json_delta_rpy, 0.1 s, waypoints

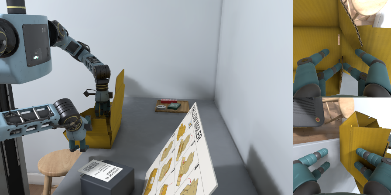R 287 -75 79, 1 71 -71, 0 71 71, 60, tips 19 -38 120, 19 38 120, -19 37 120, -19 -38 120. L 294 239 50, 1 0 -100, 1 100 0, 60, tips 19 38 131, 19 -38 131, -19 -7 125, -19 7 127. Base. Camera 563 -949 501, -4 96 -28, 100 5 0

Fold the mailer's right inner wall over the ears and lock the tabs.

{"right": {"position": {"x": 0.0, "y": 0.0, "z": -0.2}, "rotation": {"roll": -0.1, "pitch": 0.2, "yaw": -0.1}, "thumb": {"thumb_x": 0.0, "thumb_y": 0.0, "thumb_z": -0.1}, "index": {"index_x": 0.0, "index_y": 0.2, "index_z": 0.1}, "middle": {"middle_x": 0.0, "middle_y": 0.4, "middle_z": 0.0}, "ring": {"ring_x": 0.0, "ring_y": -0.1, "ring_z": -0.1}}, "left": {"position": {"x": -0.1, "y": 0.4, "z": -0.5}, "rotation": {"roll": 0.0, "pitch": 0.2, "yaw": 0.0}, "thumb": {"thumb_x": 0.0, "thumb_y": -0.1, "thumb_z": 0.1}, "index": {"index_x": 0.0, "index_y": 0.4, "index_z": 0.0}, "middle": {"middle_x": 0.0, "middle_y": 9.5, "middle_z": -4.3}, "ring": {"ring_x": 0.0, "ring_y": -10.5, "ring_z": -5.5}}, "base": {"forward": 0.4, "left": 0.4, "turn_left": 0.0}}
